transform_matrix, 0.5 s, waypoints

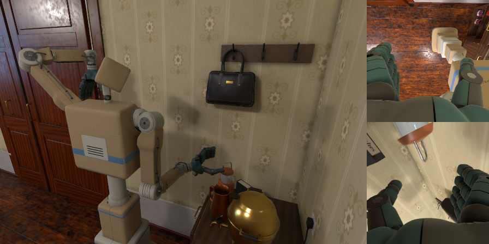R 435 -490 1078, 55 -82 13, 74 55 37, 131, tips 0 -80 180, 43 77 183, 14 77 183, -14 77 183, -43 77 183. L 279 340 1502, 0 0 -100, 0 -100 0, 156, tips 0 97 180, 43 -93 183, 14 -93 183, -14 -93 183, -43 -93 183. Camera -780 -718 1791, 88 34 -33, 36 -93 0
right matrix: 0.378 0.743 0.552 0.435 0.114 0.555 -0.824 -0.490 -0.919 0.375 0.125 1.078; gripper: 0.131; thumb: 0.000 -0.080 0.180; index: 0.043 0.077 0.183; middle: 0.014 0.077 0.183; ring: -0.014 0.077 0.183; little: -0.043 0.077 0.183
left matrix: 1.000 -0.001 0.000 0.279 -0.001 -1.000 0.000 0.340 0.000 0.000 -1.000 1.502; gripper: 0.156; thumb: 0.000 0.097 0.180; index: 0.043 -0.093 0.183; middle: 0.014 -0.093 0.183; ring: -0.014 -0.093 0.183; little: -0.043 -0.093 0.183

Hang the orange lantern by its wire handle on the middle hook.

right matrix: 0.154 0.848 0.507 0.425 0.090 0.499 -0.862 -0.428 -0.984 0.178 0.001 0.974; gripper: 0.130
left matrix: 1.000 -0.001 0.000 0.280 -0.001 -1.000 0.000 0.341 0.000 0.000 -1.000 1.501
